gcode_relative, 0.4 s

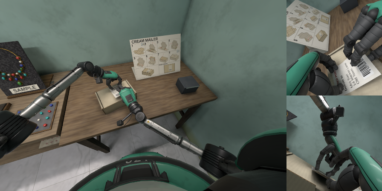R 496 86 109, 76 38 -53, 47 23 85, 28, tips 15 23 124, 24 65 126, 7 66 125, -10 39 64, -22 39 58. L 569 123 90, 0 -1 -100, -51 86 -1, 36, tips 17 -21 124, 23 -72 125, 7 -72 125, -10 -40 66, -21 -39 60. Base. Head -7 49. Camera 105 -9 570, 60 -8 -79, -12 -99 1

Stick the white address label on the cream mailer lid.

T1 G91 G1 X-19.1 Y-9.5 Z-0.5 A0.0 B0.0 C0.0 S24.3
T1 M100 (thumb) -0.3 4.8 1.3
T1 M100 (ring) 0.1 0.2 1.4
T1 M100 (little) -0.2 0.1 0.2
T2 G91 G1 X0.0 Y0.0 Z0.0 A0.0 B0.0 C0.0 S36.5
T2 M100 (thumb) -1.5 -0.5 1.4
